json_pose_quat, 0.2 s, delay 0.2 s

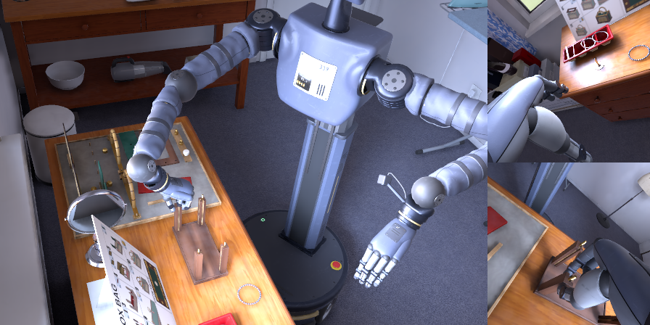R 564 -129 114, 0 -1 -100, -86 51 -1, 6, tips 15 32 124, 15 60 126, 7 45 63, -10 43 57, -22 42 51. L 461 420 223, 0 0 -100, -99 17 0, 96, tips 15 12 123, 21 -106 124, 4 -106 125, -13 -107 122, -28 -104 102. Base. Camera 1311 551 1202, -63 -40 -67, -60 79 9
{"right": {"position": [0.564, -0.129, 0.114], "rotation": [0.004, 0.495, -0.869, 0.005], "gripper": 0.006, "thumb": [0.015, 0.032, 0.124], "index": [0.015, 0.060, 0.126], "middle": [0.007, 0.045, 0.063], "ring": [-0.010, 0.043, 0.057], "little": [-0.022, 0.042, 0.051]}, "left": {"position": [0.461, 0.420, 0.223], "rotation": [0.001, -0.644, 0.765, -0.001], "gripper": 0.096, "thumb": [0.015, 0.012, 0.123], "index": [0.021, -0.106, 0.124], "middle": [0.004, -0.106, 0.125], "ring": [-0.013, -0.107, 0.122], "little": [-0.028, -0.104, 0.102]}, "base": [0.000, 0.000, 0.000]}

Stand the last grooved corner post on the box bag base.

{"right": {"gripper": 0.011, "thumb": [0.015, 0.028, 0.124], "index": [0.015, 0.064, 0.126], "ring": [-0.011, 0.043, 0.057], "little": [-0.021, 0.041, 0.052]}, "left": {"position": [0.461, 0.419, 0.223]}}
